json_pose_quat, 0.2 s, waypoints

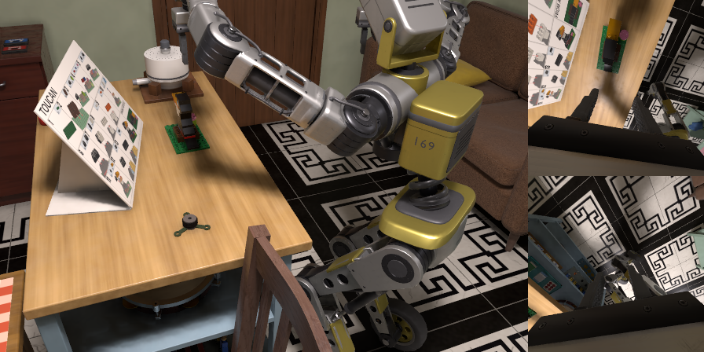R 270 -300 1025, 0 0 -100, -76 -65 0, 42. L 500 199 1083, 0 1 -100, -49 -87 -1, 60. Base. Camera -323 980 1509, 50 -65 -57, -78 -62 2
{"right": {"position": [0.270, -0.300, 1.025], "rotation": [0.001, -0.908, 0.420, 0.001], "gripper": 0.042}, "left": {"position": [0.500, 0.199, 1.083], "rotation": [0.003, -0.968, 0.251, -0.001], "gripper": 0.060}, "base": [0.000, 0.000, 0.000]}

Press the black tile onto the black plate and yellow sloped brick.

{"right": {"position": [0.271, -0.299, 1.026]}, "left": {"position": [0.481, 0.200, 1.094], "rotation": [0.002, -0.969, 0.248, 0.007]}}
